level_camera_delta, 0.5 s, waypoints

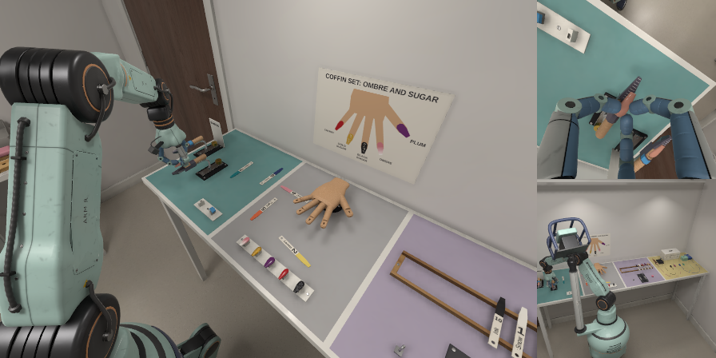R -339 503 674, 3 100 -1, -73 3 68, 13, tips 0 -17 132, 11 6 132, -12 7 132. Base. Camera 1449, -4 66 75, 100 6 0

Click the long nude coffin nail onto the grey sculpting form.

R502511501498502502487t500504497i498498499m501496498 B500500500
